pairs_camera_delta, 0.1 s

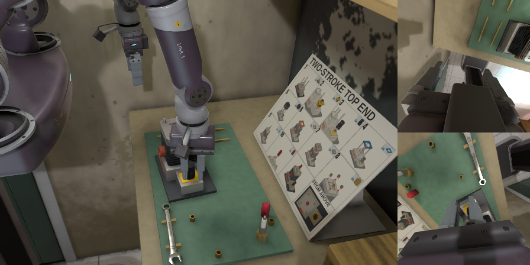R -14 94 806, -1 81 58, -100 -3 3, 24. L -191 -177 1034, 0 81 58, 30 56 -78, 94. Base. Camera 677, 0 -81 -58

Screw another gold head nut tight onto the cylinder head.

R: position x=-1 y=+49 z=+1 rotation rx=-0.2 ry=-5.1 rz=-4.1 | L: position x=+0 y=+0 z=+0 rotation rx=+0.1 ry=+0.0 rz=+0.0 | base forward=+0 left=+0 turn_left=+0.0
